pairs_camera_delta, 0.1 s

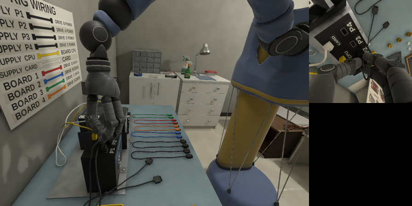R -145 92 398, 2 99 16, 87 6 -48, 0, tips 0 -7 174, 15 15 178, -15 10 174. Base. Camera 1231, 7 -91 -41

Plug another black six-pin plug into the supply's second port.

position x=+2 y=-12 z=-6 rotation rx=-0.1 ry=+0.0 rz=+0.1 grip=+23 thumb thumb_x=+0 thumb_y=-17 thumb_z=+3 index index_x=+0 index_y=+8 index_z=-1 middle middle_x=+0 middle_y=+13 middle_z=+4 | base forward=+0 left=+0 turn_left=+0.0
